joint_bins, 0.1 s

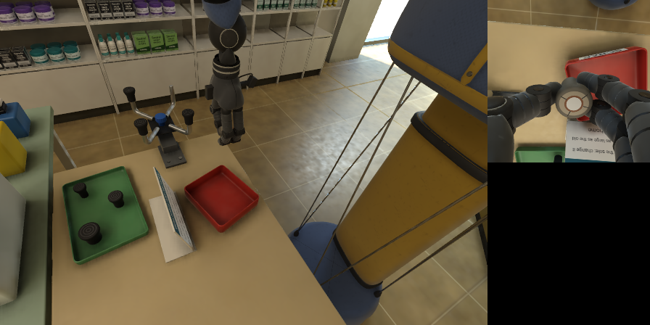R joints 89 40 -114 123 -71 -13 70, 573 -177 1023, 0 -1 -100, -21 98 -1, 12, tips 0 -18 175, 15 18 177, -15 15 177. Torso joints 946. Base. Camera 702 333 1457, -25 -65 -72, -96 28 8

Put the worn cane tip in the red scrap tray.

124 121 129 128 128 125 135 0 128 128 128 128 128 128 128 128 128 128 128 128 128
